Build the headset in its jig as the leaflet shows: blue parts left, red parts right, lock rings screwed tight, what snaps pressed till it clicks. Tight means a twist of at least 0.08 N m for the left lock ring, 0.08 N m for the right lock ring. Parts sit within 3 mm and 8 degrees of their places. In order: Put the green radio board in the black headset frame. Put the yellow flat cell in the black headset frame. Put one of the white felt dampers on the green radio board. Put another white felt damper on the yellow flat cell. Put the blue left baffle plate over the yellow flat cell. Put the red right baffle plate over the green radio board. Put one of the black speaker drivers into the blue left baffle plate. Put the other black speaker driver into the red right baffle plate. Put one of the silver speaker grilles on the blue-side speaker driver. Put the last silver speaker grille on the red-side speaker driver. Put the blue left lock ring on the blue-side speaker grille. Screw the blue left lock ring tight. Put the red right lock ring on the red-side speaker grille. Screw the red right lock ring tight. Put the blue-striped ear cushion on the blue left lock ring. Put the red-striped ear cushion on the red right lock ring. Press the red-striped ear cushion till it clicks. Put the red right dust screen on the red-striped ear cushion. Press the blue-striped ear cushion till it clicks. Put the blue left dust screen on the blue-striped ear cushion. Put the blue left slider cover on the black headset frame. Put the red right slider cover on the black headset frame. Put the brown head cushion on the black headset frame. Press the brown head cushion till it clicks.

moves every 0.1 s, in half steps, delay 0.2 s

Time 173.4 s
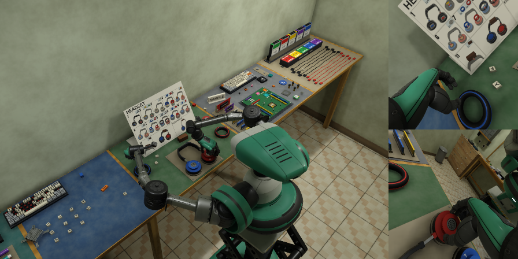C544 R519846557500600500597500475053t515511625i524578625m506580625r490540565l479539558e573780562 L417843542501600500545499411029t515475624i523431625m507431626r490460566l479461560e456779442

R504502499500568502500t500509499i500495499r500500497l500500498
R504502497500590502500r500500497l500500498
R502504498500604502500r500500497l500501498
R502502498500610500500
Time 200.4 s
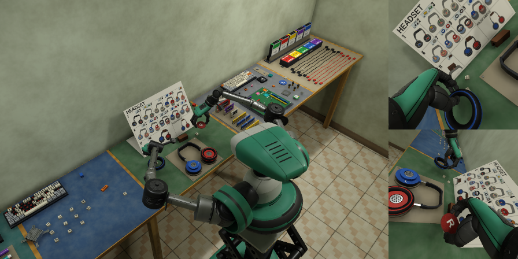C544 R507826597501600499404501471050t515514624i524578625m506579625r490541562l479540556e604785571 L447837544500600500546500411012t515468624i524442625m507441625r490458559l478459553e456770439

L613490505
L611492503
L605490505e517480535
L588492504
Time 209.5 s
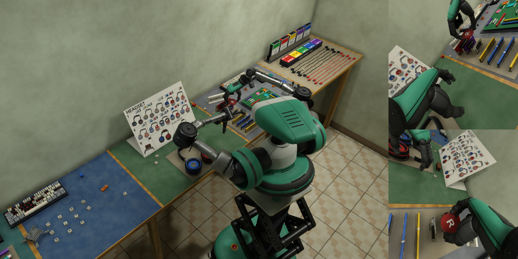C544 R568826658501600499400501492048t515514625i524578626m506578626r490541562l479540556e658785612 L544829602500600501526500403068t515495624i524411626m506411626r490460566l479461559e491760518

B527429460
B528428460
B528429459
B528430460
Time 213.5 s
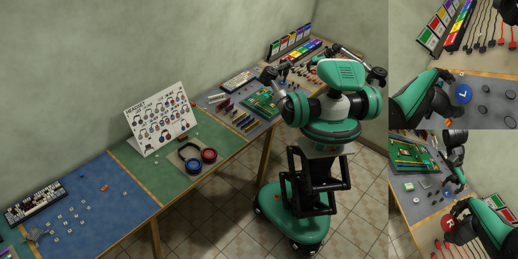C544 R713826732501600500405501532048t515515624i524577626m506577626r490541562l479540556e778785655 L663846739500600500495500400068t515495624i524411626m506411626r490460566l479461559e610778650

L511530502
L509532502
L504528501
L502520500
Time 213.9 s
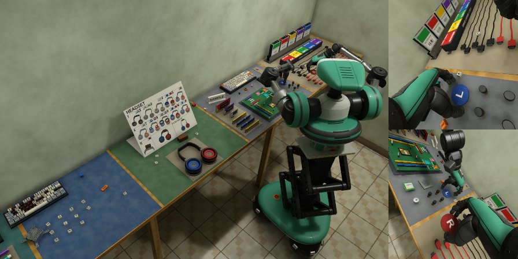C544 R713826732501600500405501532047t515515624i524577626m506577626r490541562l479540556e778785655 L665852740500600500495500400068t515495624i524411626m506411626r490460566l479461559e612781650

hold
hold
hold
L500504500t500497500i500502500m500503500
Lt500495500i500504500m500505500
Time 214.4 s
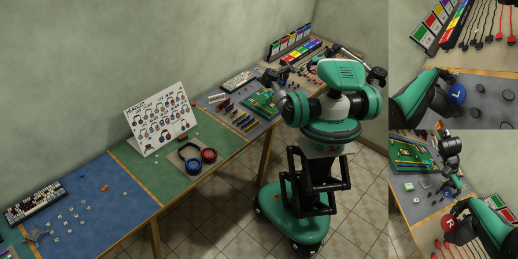C544 R713826732501600500405501532047t515515624i524577626m506577626r490541562l479540556e778785655 L665854740500600501495501400066t515494624i524414626m506413626r490460566l479461559e613783651

L498506500i500504500
Li500504500m500505500
Lt500495500i500505500m500505500
Lt500494500m500505500
Li500505500m500505500
Li500505500m500505500
L500506498t500494500i500505500m500505500
Li500505500m500505500
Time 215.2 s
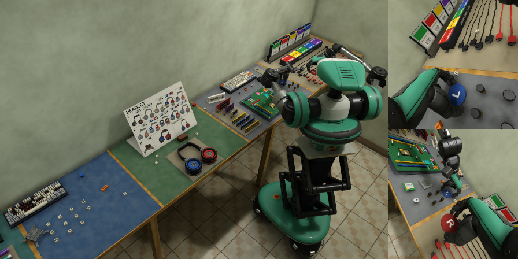C544 R713826732501600500405501532047t515515624i524577626m506577626r490541562l479540556e778785655 L665854740501600501495501400058t515492624i524421626m506416626r490460566l479461559e613783651

Lt500499500i500501500m500505500
Lm500505500
Lm500505500
L500506498498500500500m500506500
L500504498
L500498498
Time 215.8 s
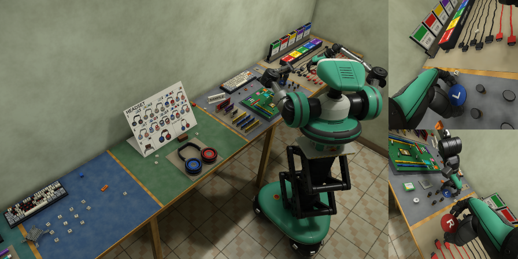C544 R713826732501600500405501532047t515515624i524577626m506577626r490541562l479540556e778785655 L665854740500600501495501400056t515492624i524423626m506419626r490460566l479461559e613783651

L500484498m500506499e500484498
L499464496m500506499
L498440490t500495500i500502499m500501499
L494430477t500494500r500499498l500500499
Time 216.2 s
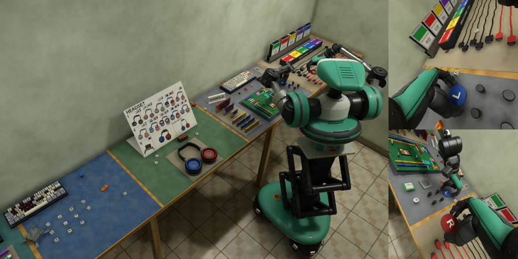C544 R713826732501600499405501532047t515515624i524577626m506577626r490541562l479540556e778785655 L665852740500600500495500400054t515492624i524423626m506424625r490460566l479461559e613780650

L488434449i500502500l500500498
L483448422m500502500r500500497e437448469
L479466400t500496500r500500498l500500498e429450460
L477478390
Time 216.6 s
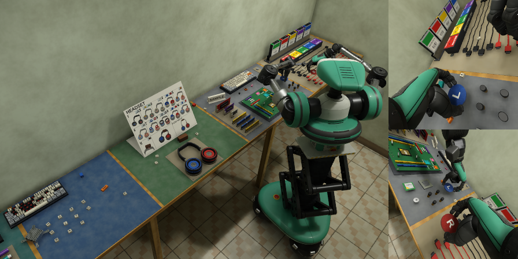C544 R713826732500600499405501532047t515515624i524577626m506577626r490541562l479540556e778785655 L664840733500600500495500400052t515491624i524423625m506423625r490459564l479461558e603771646

L477488388
L478486396
L484490416e456480462
L489492443e475484474
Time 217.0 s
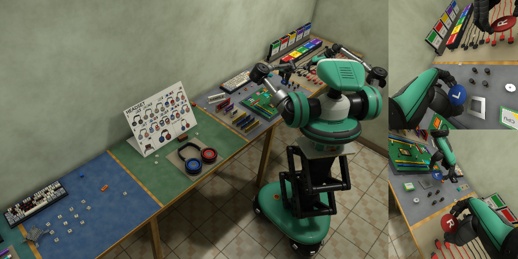C544 R713826732501600499405501532047t515515624i524577626m506577626r490541562l479540556e778785655 L659835712501600501495501400052t515490624i524424626m506424625r490460562l479461556e588765637

L495494472e487490486
L498502490e495502497
hold
hold
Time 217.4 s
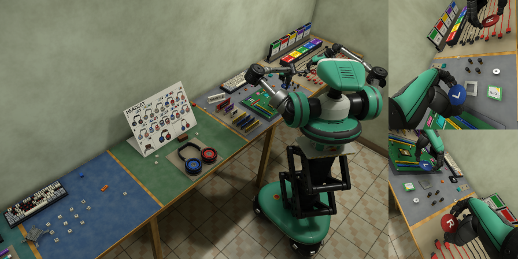C544 R713826732501600500405501532047t515515624i524577626m506577626r490541562l479540556e778785655 L657833701501600501495501400051t515490624i524424626m506424625r490460562l479461556e585763633

hold
Lt500496500i499503500m500503500 B499502500
B497505500
B494508500
